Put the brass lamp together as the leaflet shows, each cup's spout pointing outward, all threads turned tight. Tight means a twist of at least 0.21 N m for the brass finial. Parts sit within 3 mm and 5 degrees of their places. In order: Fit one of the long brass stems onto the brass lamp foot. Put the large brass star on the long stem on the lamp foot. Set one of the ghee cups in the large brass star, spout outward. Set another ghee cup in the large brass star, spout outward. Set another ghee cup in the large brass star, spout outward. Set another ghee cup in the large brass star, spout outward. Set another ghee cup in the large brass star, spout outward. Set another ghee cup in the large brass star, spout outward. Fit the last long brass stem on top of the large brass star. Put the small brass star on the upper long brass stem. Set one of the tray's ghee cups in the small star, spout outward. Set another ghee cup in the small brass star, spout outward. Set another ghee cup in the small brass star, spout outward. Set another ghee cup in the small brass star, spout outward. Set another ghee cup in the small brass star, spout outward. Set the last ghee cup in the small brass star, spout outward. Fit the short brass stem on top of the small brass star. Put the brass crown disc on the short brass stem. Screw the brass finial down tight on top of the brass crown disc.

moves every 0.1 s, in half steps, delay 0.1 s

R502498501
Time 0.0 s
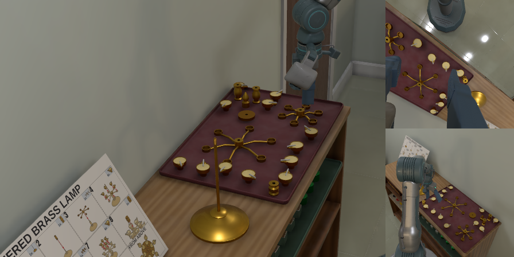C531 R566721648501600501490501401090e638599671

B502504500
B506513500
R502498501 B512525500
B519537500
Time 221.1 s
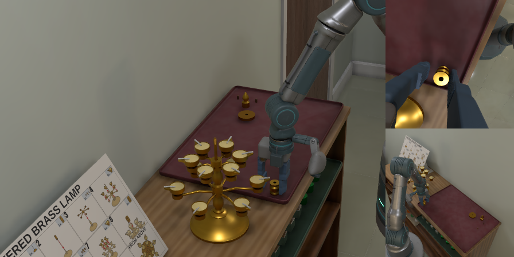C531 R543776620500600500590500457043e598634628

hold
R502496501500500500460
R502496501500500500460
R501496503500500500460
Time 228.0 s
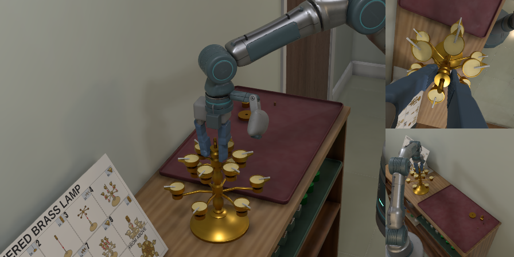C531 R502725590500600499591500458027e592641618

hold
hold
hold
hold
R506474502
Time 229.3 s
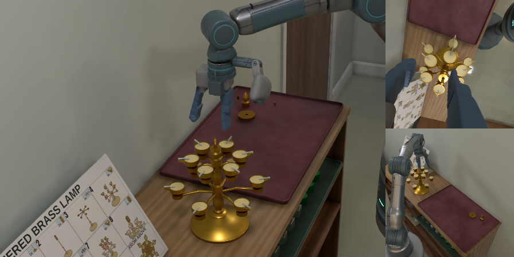C531 R507709606501600498590498456069e599634626

R526534603501504498500
R526538603501504498500
R526540603501504498500
R526542603501504498500
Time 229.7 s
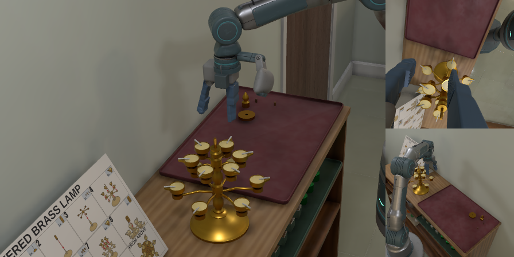C531 R511716624502600498589497454069e603631634

R526542603500504500500
R526540603500504500500
R526540601501504498500
R524542601501504498500
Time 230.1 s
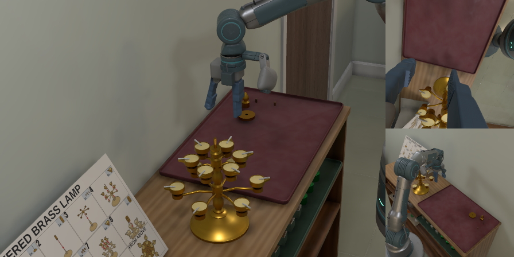C531 R517726648503600497587496451069e604630642

R524544601501504498500
R526542603501504498500
R526542601501504498500
R524542601501504498500
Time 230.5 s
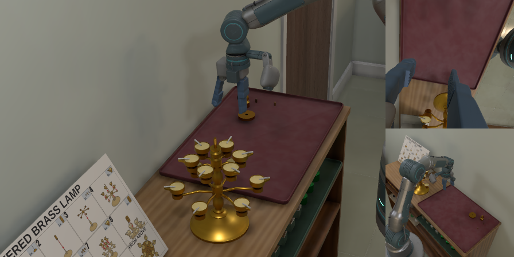C531 R521735666504600496586494449069e603632651

R524542601501504498500
R526542601501504498500
R526542601503504499500
R524542601503504499500
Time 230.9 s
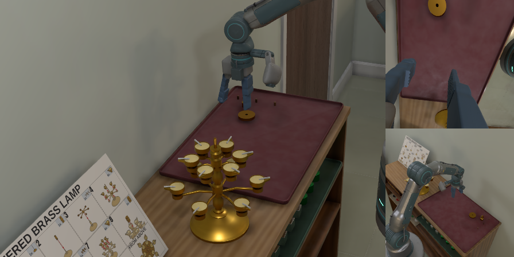C531 R526744687505600495585493447069e601635661

R525542599501504498500
R525544599501504498500
R524548596501504498500
R524552592503504499500
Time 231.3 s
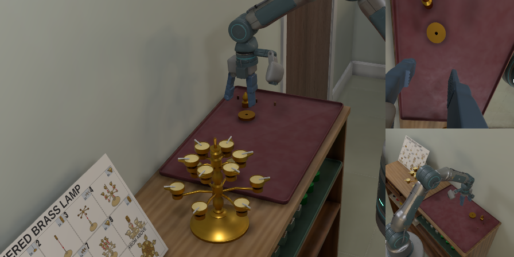C531 R531753708507600494583491445069e597641672

R521554582503504499500
R516548559
R509538533
R504520512502502501500
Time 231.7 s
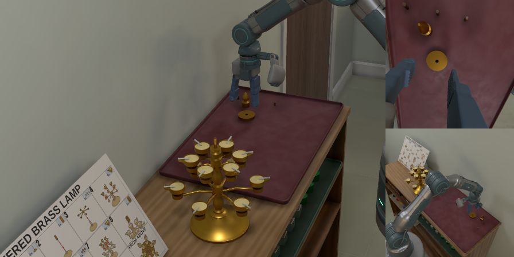C531 R535764723507600494582491443069e595648681

hold
hold
hold
hold
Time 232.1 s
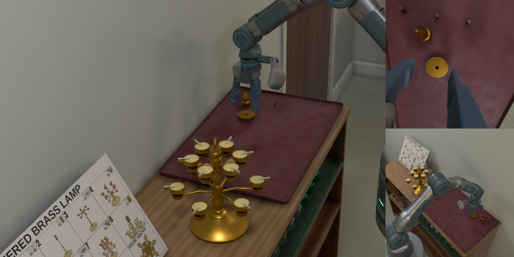C531 R535766724507600495581491442069e594649681

hold
R501496496
R500496494
hold
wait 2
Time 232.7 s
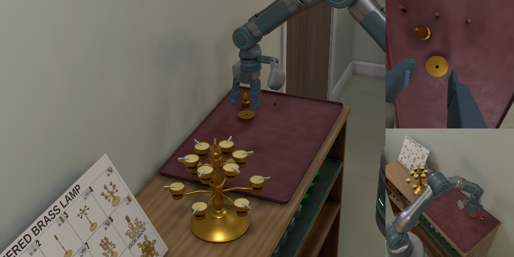C531 R535766724507600495581491442069e594649681

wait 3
R503516497
R506534496
R506546496
R503542497
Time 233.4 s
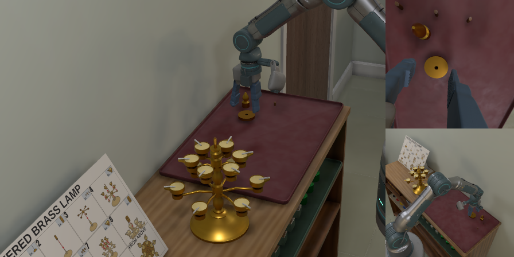C531 R535771723507600495581491442069e593651682

R500530500
R497518501
R497506501502498501500
hold
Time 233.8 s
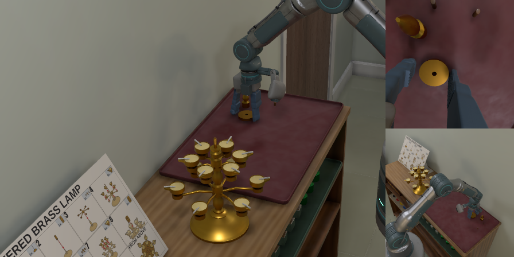C531 R535777724507600495581491442069e591654684

R501496498
hold
R501498498500500500460
R503498499500500500460
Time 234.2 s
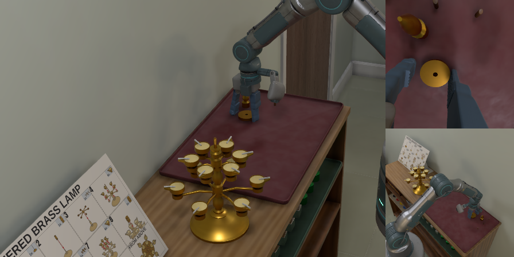C531 R534777724507600495582491443069e591654683

R503498499500500500460
R503496499500500500460
R501496496500500500490
R501496496500500500490
R501496496500500500490
